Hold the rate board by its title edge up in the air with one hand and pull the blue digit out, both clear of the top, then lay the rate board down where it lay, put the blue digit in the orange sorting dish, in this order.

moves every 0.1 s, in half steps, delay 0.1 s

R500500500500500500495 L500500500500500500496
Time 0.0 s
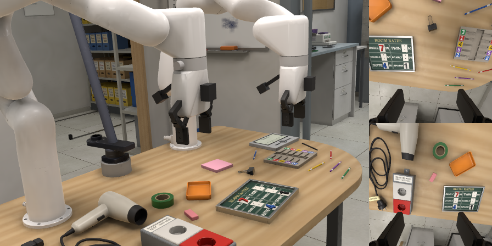C514 R504568478500600500555500583089e400482483 L575576530500600500556500583089e516486615

R509502499500510500500 L494502499500496500500
R524504496500528500486 L486506497500488500488
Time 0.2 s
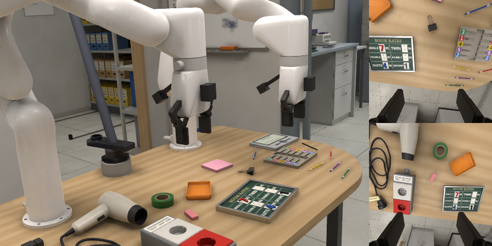C514 R504568478500600500557500582089e400482483 L575576530500600500555500584085e516486615

R540506492500552500500 L475510495501480502500
R555508489500572500482 L467512494501472502485
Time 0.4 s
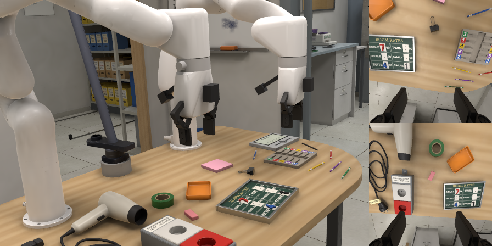C514 R507568477500600500565500576081e402481484 L573577530500600500551500586078e516486615

R565512489500586500500 L458518492501464502500
R568514490500590500488 L453522491501458502481
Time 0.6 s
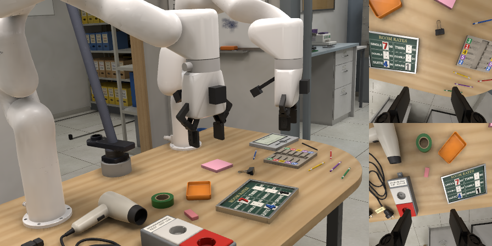C514 R512569476500600500583500556066e408481488 L570578529499600500542500591071e515486615

R568514490500592500500 L448526492499452503500
R565514492499592498484 L447526490499450503482
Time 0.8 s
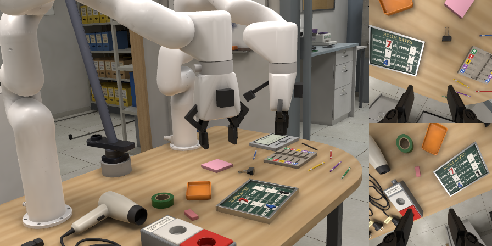C514 R521571475499600500598501519056e420482495 L564581528498600500523500597055e513485615

R561516494499594498500 L448530492499448503500
R559516494499594498486e564524536 L450532491499450503480
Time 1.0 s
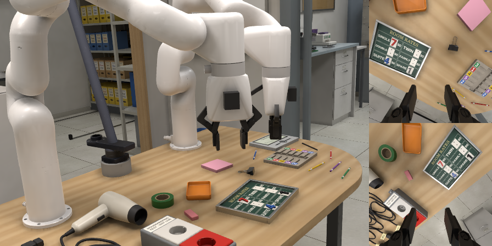C514 R527573474499600500599500486047e427484498 L558584527497600500505500600044e512485615

R554516497500592500500e559526537 L455534492499450503500
R552516501500594500486e555528535 L455536492499448503488
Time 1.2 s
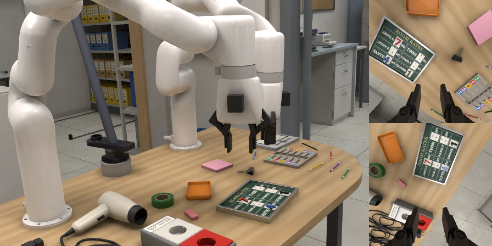C514 R533574474499600500590501456038e433487502 L554587527496600499488500599032e511485614

R549518500499594498500e551530528 L458538492499448503500
R547520502499594498494e548530528 L461538493499448503493
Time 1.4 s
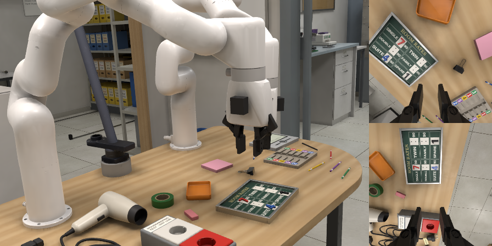C514 R537576473499600500571500430030e438490505 L550591526495600499470500596024e511485614

R542522505499594498500e545532527 L464540493498448504500
R539522504502594499500e541532525 L464542493498448504500
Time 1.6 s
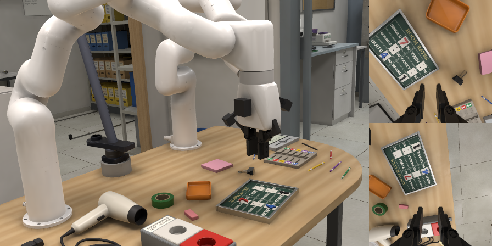C514 R542578474499600500545500411028e443493507 L546595525495600497454500589021e511485613

R537520508501594497500e538532523 L469544494498450501500
R535522508500594500500e535532522 L474542494498454501500
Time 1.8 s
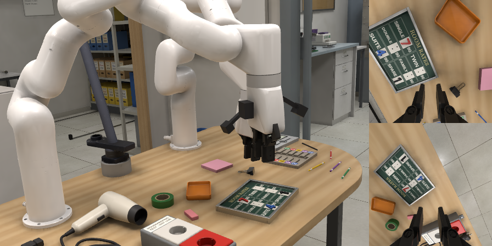C514 R546580474500600500514500401028e447497510 L543599525494600496439500579021e511485612

R530522511500590500500e530532523 L478538496498458501500
R526522509500588500500 L483532497497464502500
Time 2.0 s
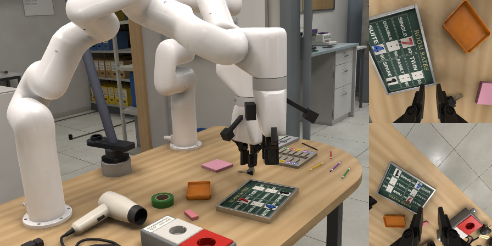C514 R549582476499600500482500402028e450500512 L541603524494600495428499569021e512486610

R520518508499574498500 L486526497497474499500
R516514509500556500500 L492518498497480499500
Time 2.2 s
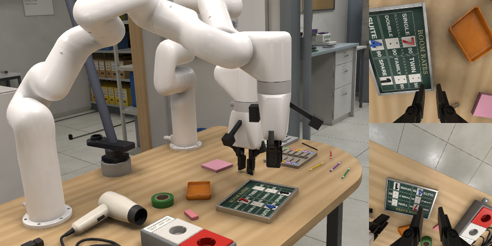C514 R551584476500600500461500408028e452502513 L539606524494600494422500563021e512486610

R509508506500532500500 L493512500500488500500
R504502502500514500500
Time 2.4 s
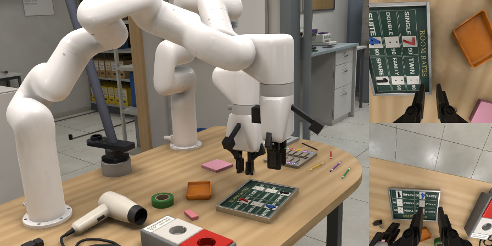C514 R552585477500600500444500417028e454504514 L538607524495600493418500557021e513487609

hold
hold
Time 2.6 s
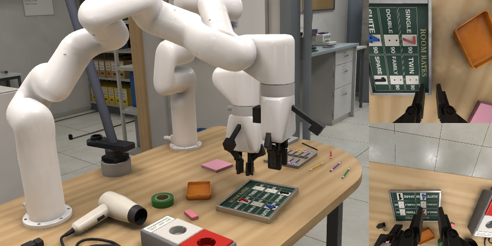C514 R552585477500600500443500418028e454504514 L538608524495600493418500557021e513487609

hold
L501520497
L501540497
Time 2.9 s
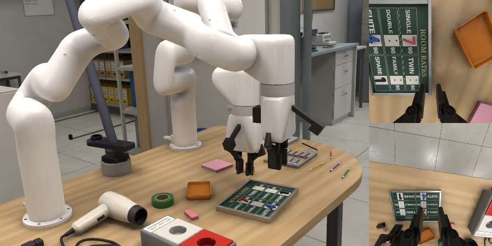C514 R552585477500600500443500418028e454504514 L538608524495600493418500557021e513487608

L500548500498500501500
L502534499
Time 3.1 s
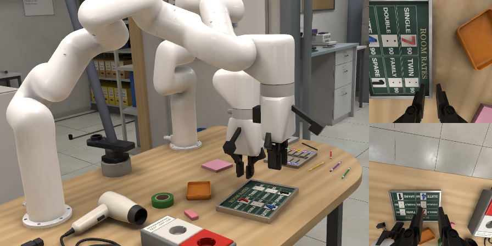C514 R552585477500600500443500418028e454504514 L538611524495600494418499557021e515488607

L500520500
hold
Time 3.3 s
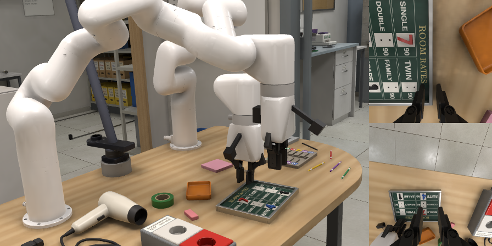C514 R552585477500600500443500418028e454504514 L538616524495600492418500557021e517490605

hold
L500502500500500500479
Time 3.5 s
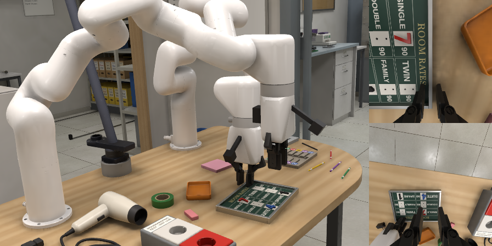C514 R552585477500600500443500418028e454504514 L538616524495600492418500557021e517490605

hold
hold
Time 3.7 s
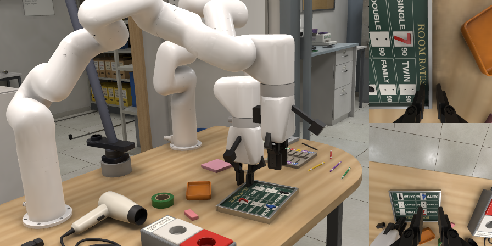C514 R552585477500600500443500418028e454504514 L538616524495600492418500557021e517490604

hold
hold
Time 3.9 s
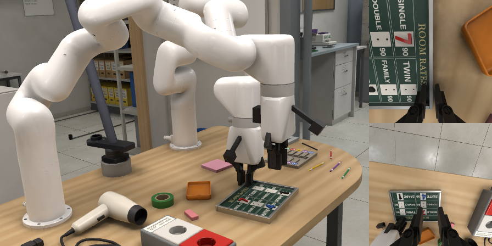C514 R552585477500600500443500418028e454504514 L538616523495600492418500557009e517490604

hold
hold
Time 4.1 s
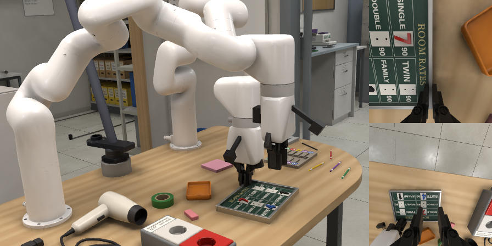C514 R552585477500600500443500418028e454504514 L538616524495600492418500557007e517490604

hold
hold
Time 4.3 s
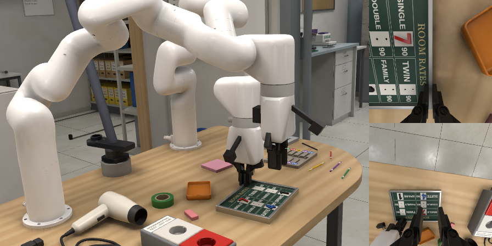C514 R552585477500600500443500418028e454504514 L538616524495600492418500557007e517490604

hold
R497506507 L500484500
R496512515 L500468500
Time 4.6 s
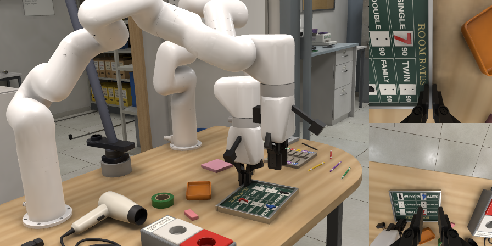C514 R552586477500600500443500418028e454504514 L538616524495600493418500557007e517489605

R493518525 L502446499
R492518530 L502434499
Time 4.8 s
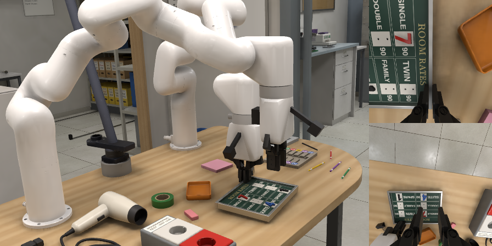C514 R551587480500600500444500417028e453504516 L538611524495600493418500557007e514488607

R490520531 L499430498
R490520531 L501434497
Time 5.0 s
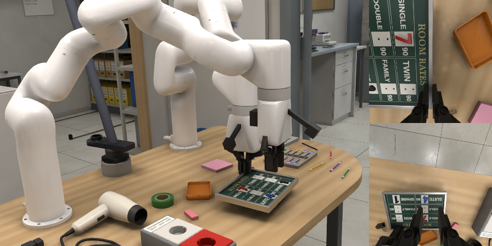C514 R550589483500600500443500418028e452503517 L538604524495600493418500557007e511486611

R491516523 L502448499
R494510516 L502462499
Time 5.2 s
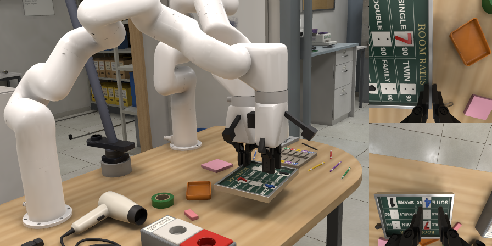C514 R549591485500600500443500418028e451503518 L538599524495600493418500557007e509484613

R497506509 L500478500500500500500
hold
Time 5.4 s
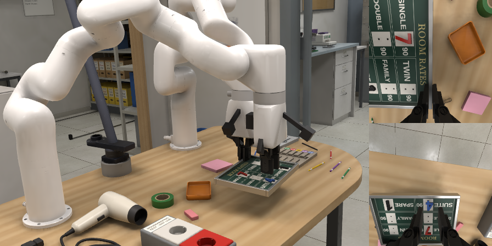C514 R549592486500600500443500418028e451503518 L538596524495600493418500557007e507484614

L500498500
hold
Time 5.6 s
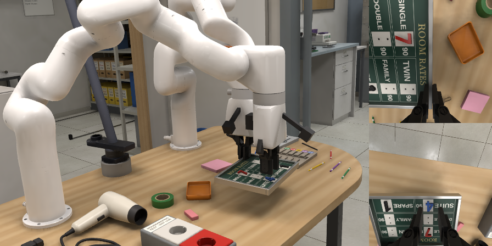C514 R549592487500600500443500418028e451503519 L538596524495600493418500557007e507484614

hold
R502516499503500501500
R503530501507502503500
R500536500e517518503
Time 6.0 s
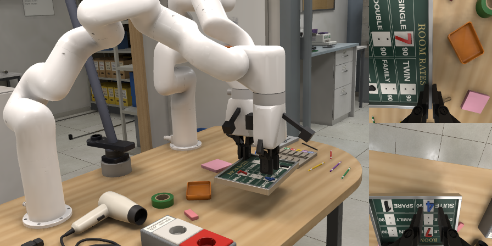C514 R549593487499600501443500418028e452504518 L538596524495600493418500557007e507484614

R501524502
R500514500
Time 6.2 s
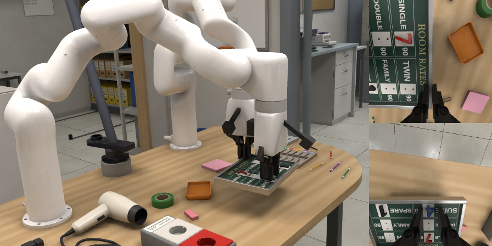C514 R549597487498600503443501418028e454506519 L538596524495600493418500557007e507484614

hold
L500498500497500499500
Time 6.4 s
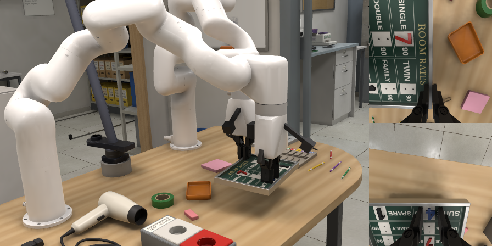C514 R549598487498600503443501418028e454506519 L538596524495600493418500557007e507484614

R500500500500500500472
hold
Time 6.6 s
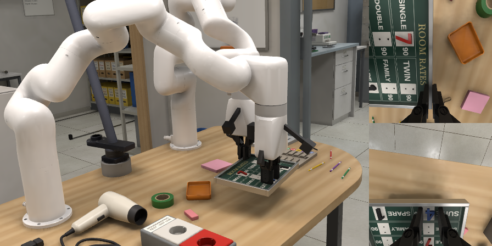C514 R549598487499600503443501418028e454506519 L538596524495600493418500557007e507484614

hold
hold
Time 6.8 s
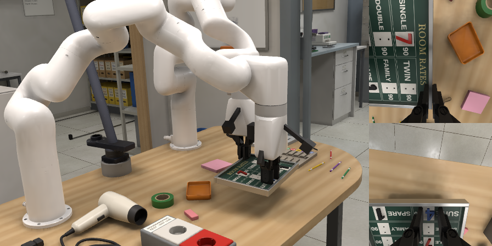C514 R549598487499600503443501418022e454506519 L538596524495600493418500557007e507484614

hold
hold
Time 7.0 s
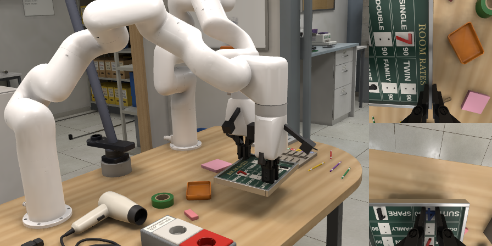C514 R549598487498600503443501418016e454506519 L538596524495600492418500557007e507484614

hold
R500500500
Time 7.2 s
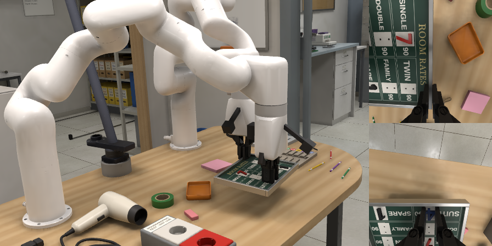C514 R549598487499600503443501418016e454506519 L538596524495600492418500557007e507484614

hold
hold
R500494500499500503500
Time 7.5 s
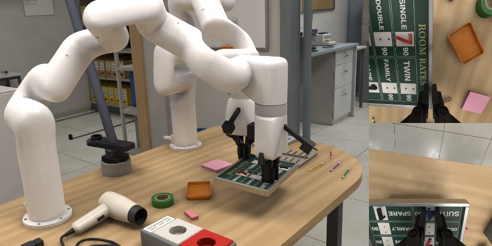C514 R549598487499600503443501418016e454506519 L538596524495600492418500557007e507484614

R500488500502500506500
R502484499503500508500
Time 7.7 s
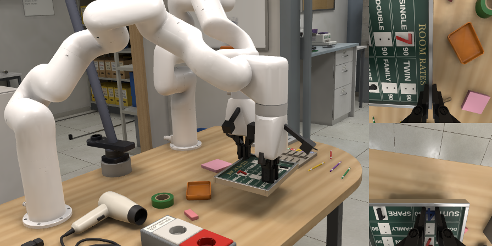C514 R549598487497600503443501418016e454506519 L538596524495600492418500557007e507484614

R500484500
R499490503498500497500
